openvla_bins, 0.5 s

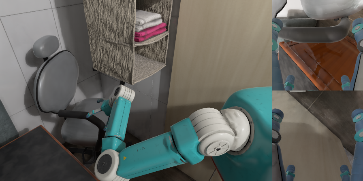R 479 348 999, 0 78 63, -75 -42 52, 126, tips 0 -73 123, 72 0 123, 0 72 123, -72 0 123. L -170 121 895, -57 48 67, 77 1 64, 126, tips 0 73 122, 73 0 122, 0 -73 122, -74 0 121. Camera 1438, 0 -82 -57

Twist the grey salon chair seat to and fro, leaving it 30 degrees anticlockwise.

128 128 128 128 128 128 255 128 128 128 128 128 128 128 128 128 128 128 128 133 123 122 128 128 128 254 128 128 128 128 128 128 128 128 128 128 128 128
